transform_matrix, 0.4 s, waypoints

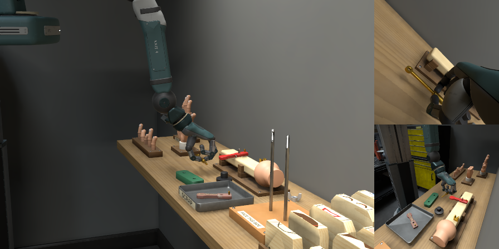R 608 23 35, 6 -9 -99, 99 15 5, 0, tips 18 34 106, 19 55 108, 7 44 66. Camera 500 -1537 458, 3 98 -19, 100 -4 0
matrix: -0.144 0.988 0.062 0.608 0.984 0.149 -0.094 0.023 -0.102 0.048 -0.994 0.035; gripper: 0.000; thumb: 0.018 0.034 0.106; index: 0.019 0.055 0.108; middle: 0.007 0.044 0.066

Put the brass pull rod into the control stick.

matrix: -0.158 0.952 0.264 0.686 0.955 0.215 -0.203 -0.020 -0.250 0.220 -0.943 0.095; thumb: 0.018 0.039 0.103; index: 0.020 0.049 0.105; middle: 0.007 0.045 0.063
